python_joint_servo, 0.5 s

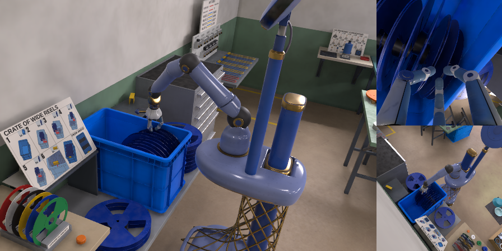R joints -11 44 -25 100 16 33 70, 554 -107 350, 8 -16 -98, 0 -99 16, 20, tips 0 -17 146, 16 9 146, -16 9 147. Torso joints 591. Base. Camera -183 1425 1293, 29 -83 -47, -92 -37 10
arm.servo_j([-0.191, 0.775, -0.443, 1.753, 0.279, 0.581, 1.221])
arm.gripper.move(0.020)
arm.move_thumb(0.000, -0.017, 0.146)
arm.move_index(0.016, 0.009, 0.146)
arm.move_middle(-0.016, 0.009, 0.147)
torso.move(0.591)
base.move(0.000, 0.000, 0.000)

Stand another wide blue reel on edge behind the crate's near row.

arm.servo_j([0.013, 0.560, -0.397, 1.802, 0.416, 0.833, 1.132])
arm.gripper.move(0.031)
arm.move_thumb(0.000, -0.024, 0.147)
arm.move_index(0.020, 0.011, 0.146)
arm.move_middle(-0.020, 0.012, 0.147)
